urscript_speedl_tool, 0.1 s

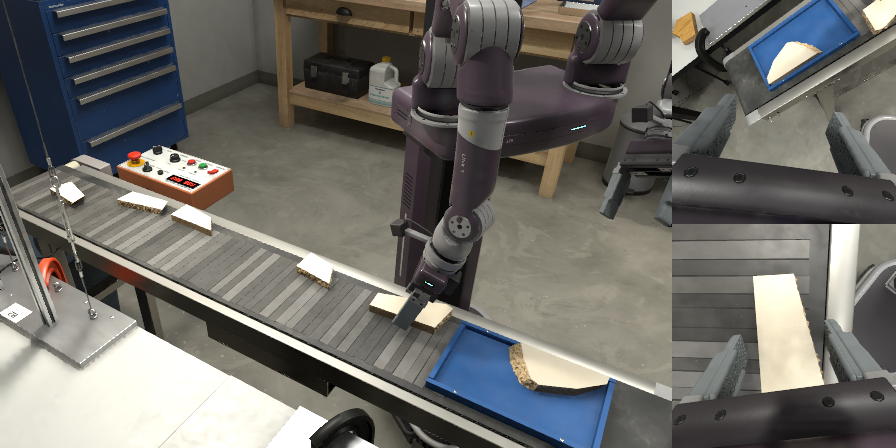R 138 678 755, -33 93 14, 35 -1 94, 80. L 486 473 752, -42 72 -55, -35 43 83, 94. Base. Camera 703, 0 55 83, 100 -1 0

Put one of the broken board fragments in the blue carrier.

speedl(in_tool([0.000, 0.000, 0.000, 0.02, 0.04, -0.01]), a=5) # right
rq_move(134) # right
speedl(in_tool([0.000, 0.000, 0.000, 0.00, 0.00, 0.00]), a=5) # left
rq_move(0) # left
set_base([0.000, 0.000, 0.00])
